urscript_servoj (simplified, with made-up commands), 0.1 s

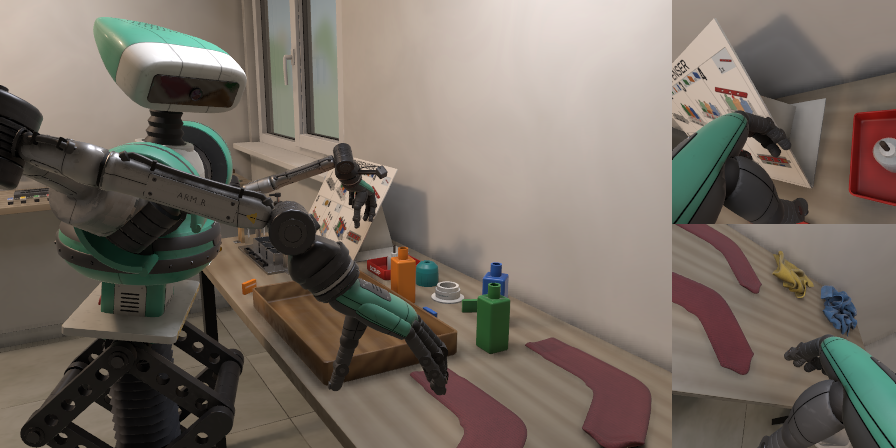R joints 46 128 -51 124 108 -32 6, 385 -460 196, 0 0 -100, 100 0 0, 96, tips 15 -12 123, 21 106 124, 4 106 125, -13 107 122, -28 104 102. L joints 14 64 8 104 28 -95 59, 466 555 139, -5 8 -100, -52 -85 -4, 56, tips 15 -11 124, 24 -82 125, 6 -82 126, -10 -40 66, -21 -39 60. Torso joints 223. Base. Camera 292 -1121 556, 6 97 -25, 100 -6 -2
right: servoj([0.8071, 2.2303, -0.8894, 2.1727, 1.8805, -0.5611, 0.1038])
right: rq_move(0)
right: set_thumb([0.015, -0.012, 0.123])
right: set_index([0.021, 0.106, 0.124])
right: set_middle([0.004, 0.106, 0.125])
right: set_ring([-0.013, 0.107, 0.122])
right: set_little([-0.028, 0.104, 0.102])
left: servoj([0.2480, 1.1097, 0.1343, 1.8192, 0.4954, -1.6530, 1.0213])
left: rq_move(107)
left: set_thumb([0.015, -0.011, 0.124])
left: set_index([0.024, -0.082, 0.125])
left: set_middle([0.006, -0.082, 0.126])
left: set_ring([-0.010, -0.040, 0.066])
left: set_little([-0.021, -0.039, 0.060])
set_torso([0.223])
set_base([0.000, 0.000, 0.0000])

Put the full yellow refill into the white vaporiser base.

right: servoj([0.8065, 2.2311, -0.8886, 2.1739, 1.8793, -0.5605, 0.1055])
left: servoj([0.1652, 1.1200, 0.2859, 1.8053, 0.4602, -1.8169, 1.1380])
left: rq_move(108)
left: set_thumb([0.015, -0.012, 0.124])
set_base([0.000, 0.000, -0.0002])
